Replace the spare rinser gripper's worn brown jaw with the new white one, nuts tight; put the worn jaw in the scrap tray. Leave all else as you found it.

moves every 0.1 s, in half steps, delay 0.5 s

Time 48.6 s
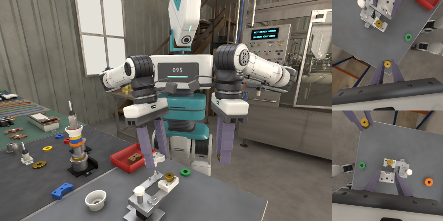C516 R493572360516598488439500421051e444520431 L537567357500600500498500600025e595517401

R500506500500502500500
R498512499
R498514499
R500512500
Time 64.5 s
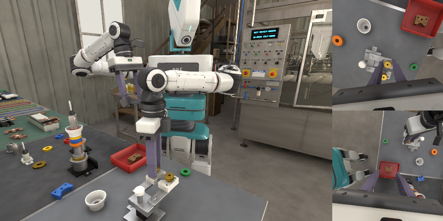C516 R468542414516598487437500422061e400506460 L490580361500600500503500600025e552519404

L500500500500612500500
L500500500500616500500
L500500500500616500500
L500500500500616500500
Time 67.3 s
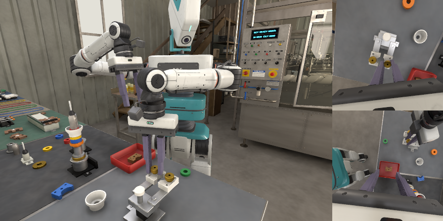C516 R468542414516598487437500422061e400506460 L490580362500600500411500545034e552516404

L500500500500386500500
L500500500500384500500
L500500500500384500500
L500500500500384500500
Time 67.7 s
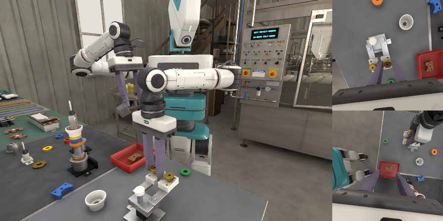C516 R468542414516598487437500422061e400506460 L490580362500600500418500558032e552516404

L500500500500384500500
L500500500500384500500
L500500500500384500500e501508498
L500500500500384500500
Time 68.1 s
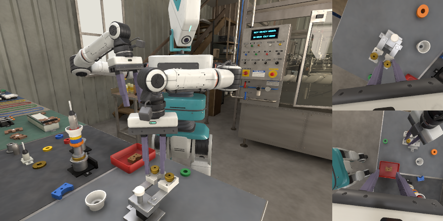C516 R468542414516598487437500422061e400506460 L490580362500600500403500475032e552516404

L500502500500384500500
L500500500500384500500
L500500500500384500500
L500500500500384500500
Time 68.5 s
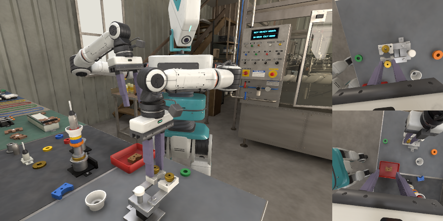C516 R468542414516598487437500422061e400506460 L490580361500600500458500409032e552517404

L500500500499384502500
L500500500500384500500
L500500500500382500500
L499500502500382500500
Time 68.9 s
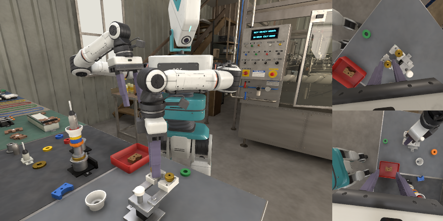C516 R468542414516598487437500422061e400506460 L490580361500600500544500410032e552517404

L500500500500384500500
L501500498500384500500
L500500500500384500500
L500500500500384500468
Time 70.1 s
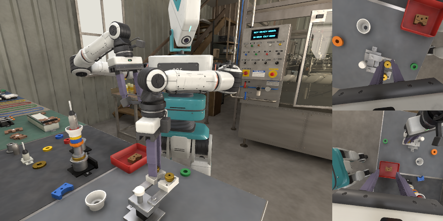C516 R468542414516598487437500422061e400506460 L490580361500600500518500598025e552518404

hold
hold
L500500500500550500500
L500500500500598500500
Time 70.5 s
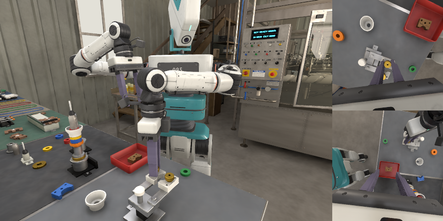C516 R468542414516598487437500422061e400506460 L490580361500600500516500599024e552519404

L500500500500614500500
L500500500500616500500
L500500500500616500500
L500500500500616500500
L500500500500616500500
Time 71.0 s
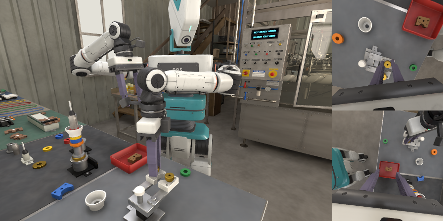C516 R468542414516598487437500422061e400506460 L490580361500600500541500591024e552519404

L500500500500616500500
L500500500500618500500
L500500500500618500500
L500500500500616500500
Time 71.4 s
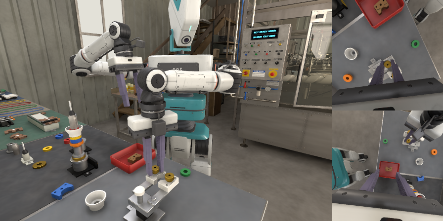C516 R468542414516598487437500422061e400506460 L490580361500600500596500527024e552518404

L500500500500616500500
L500500500500616500500
L500500500500616500500
L500500500500616500500
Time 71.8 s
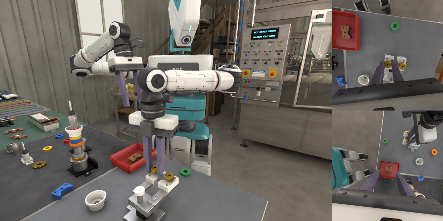C516 R468542414516598487437500422061e400506460 L490580361500600500581500442024e552517404

L500500500500616500500
L500500500500616500500
L500500500500616500500
L500500500500618500500
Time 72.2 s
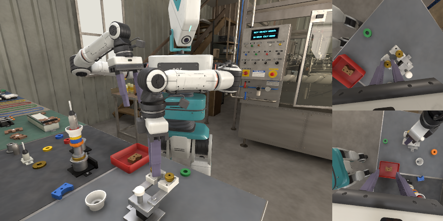C516 R468542414516598487437500422061e400506460 L490580361500600500506500400024e552517404

L500498500500618500500
L500498500500616500500
L500498500500616500510
L500498500500616500508
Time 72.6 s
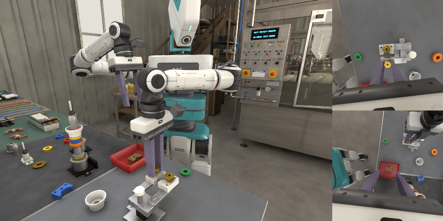C516 R468542414516598487437500422061e400506460 L490580361500600500427500432024e552516404

L500498500500608500500
L500498500500568500500
L500500500500516500500
L500502500500454500500
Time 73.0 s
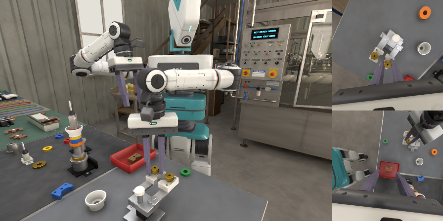C516 R468542414516598487437500422061e400506460 L490580361500600500400500503024e552516404

L500502500500406500500
L500500500500386500500
L500500500500384500500
L500500500500384500500
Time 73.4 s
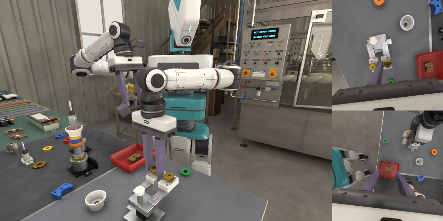C516 R468542414516598487437500422061e400506460 L490580361500600500428500569032e552516404

L500500500500384500500
L500500500500384500500
L500500500500384500500
L500500503499384502500
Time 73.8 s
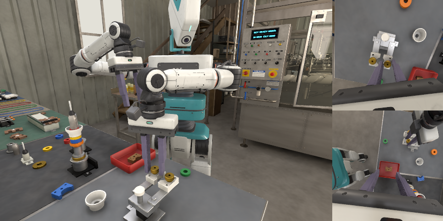C516 R468542414516598487437500422061e400506460 L490580361500600500400500507032e552516404

L500500503499384502500
L501500498500384500500e498508499
L498500499502384501500
L500500500500384500500
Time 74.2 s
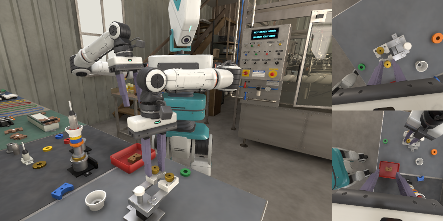C516 R468542414516598487437500422061e400506460 L490580361500600500431500428032e551516404

L501500498500384500500
L500500500500384500500
L500500500500384500500
L500500500500384500500
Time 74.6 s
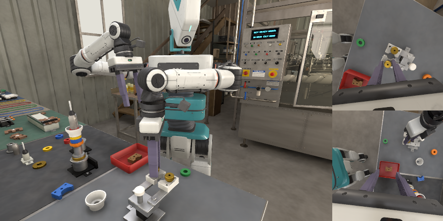C516 R468542414516598487437500422061e400506460 L490580361500600500501500400032e552517404

L500500500500384500500
L500500500500384500500
L500500500500384500500
L500500500500384500500
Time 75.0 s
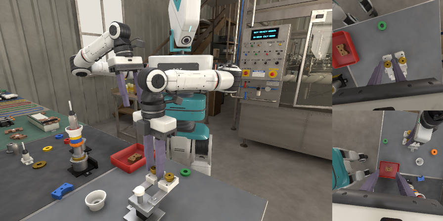C516 R468542414516598487437500422061e400506460 L490580361500600500585500447032e552517404

L500500500500384500500
L500500500500384500500
L500500500500384500468
L500500500500384500500
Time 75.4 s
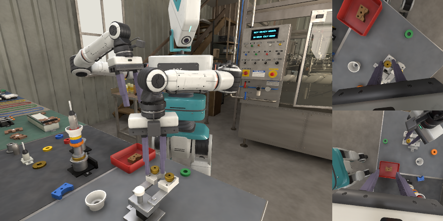C516 R468542414516598487437500422061e400506460 L490580361500600500595500532032e552518404

L500500500500392500500e496510502
L500500500500434500500
L502502501501484498500
L500502500500542500500
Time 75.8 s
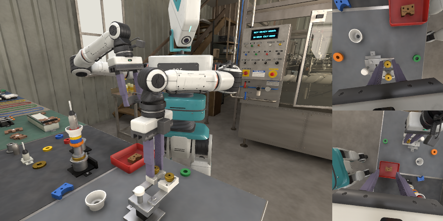C516 R468542414516598487437500422061e400506460 L490580361500600500535500594032e552518404

L500502500500588500500
L500502500500606500500
L500502500500610500500
L500502500500608500500
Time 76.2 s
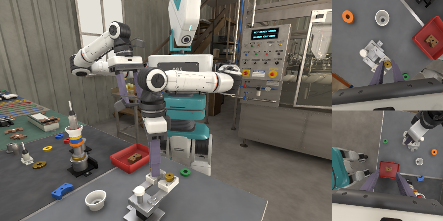C516 R468541414516598487437500422061e400506460 L490580361500600500475500597025e552519404

L500502500500608500500
L500502500500608500500
L500502500500608500500
L500502500500610500500
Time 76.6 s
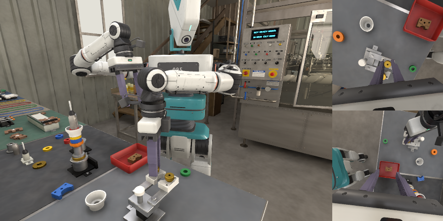C516 R468542414516598487437500422061e400506460 L490580361500600500537500593025e552519404

L500502500500610500500
L500500500500608500500
L500500500500608500500
L500500500500608500500
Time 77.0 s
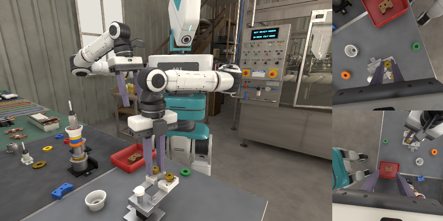C516 R468542414516598487437500422061e400506460 L490580362500600500593500536025e552518404

L500500500500608500500
L500500500500610500500
L500500500500610500500
L500500500499608502500
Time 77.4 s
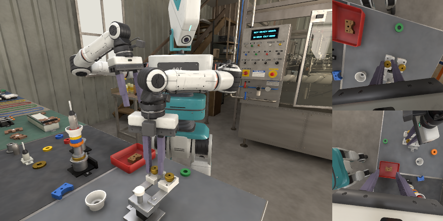C516 R468542414516598487437500422061e400506460 L490580362500600500589500455025e552517404

L500500500499608502500
L500500500500610500500
L500500500500610500500
L500500500500608500500
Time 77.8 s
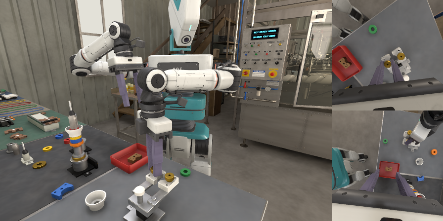C516 R468542414516598487437500422061e400506460 L490580361500600500527500404025e552517404

L500500500500608500500
L500500500500608500500
L500500500500600500500
L500500500500564500500
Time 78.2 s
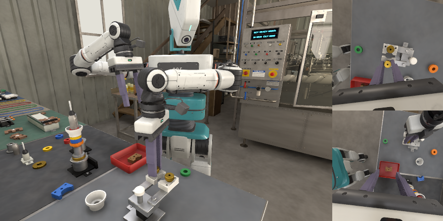C516 R468542414516598487437500422061e400506460 L490580361500600500447500415025e552516404

hold
hold
hold
L500500500500544500500
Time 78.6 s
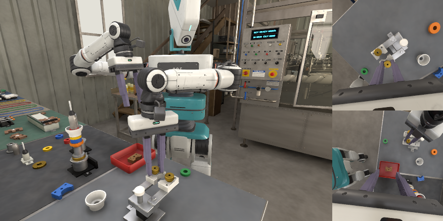C516 R468542414516598487437500422061e400506460 L490580361500600500402500480025e552516404

L500500500500582500500
L500500500500560500500
hold
L502500501498506499500
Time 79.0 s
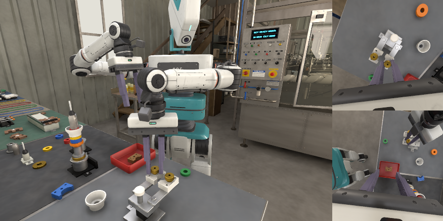C516 R468542414516598487437500422061e400506460 L490580361500600500400500498024e552516404

hold
L500500500500502500500
hold
hold
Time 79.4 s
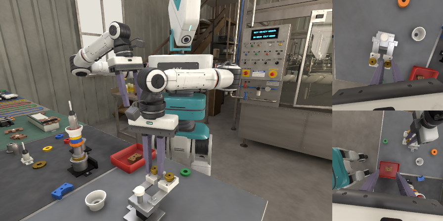C516 R468542414516598487437500422061e400506460 L490580361500600501407500536025e552516404

L500500500500544500500
L502500501500582500500
L500500500500560500500
L500500500500520500500
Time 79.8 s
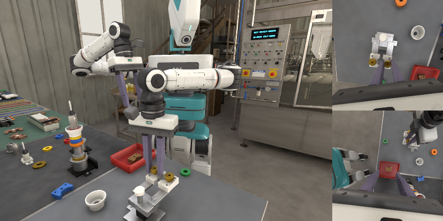C516 R468542414516598487437500422061e400506460 L490580361500600500407500537025e552516404

hold
hold
L500500500500502500514
hold
